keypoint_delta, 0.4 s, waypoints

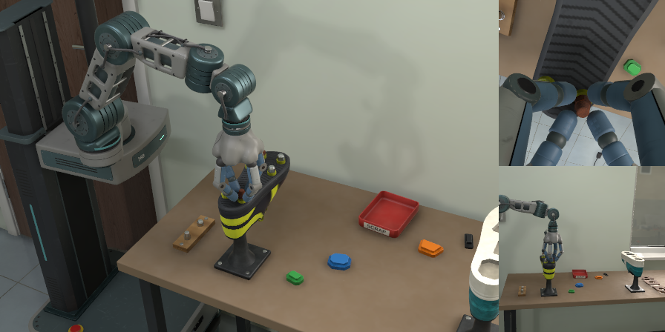R -69 929 1289, 0 100 -1, 60 0 -80, 23, tips 0 -21 158, 21 0 157, 0 21 158, -20 0 157. Base. Camera 1157, -3 56 83, 100 5 0

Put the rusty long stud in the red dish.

R500500499541500511459500491t500500500i500500500m500500500r500500500 B500500500
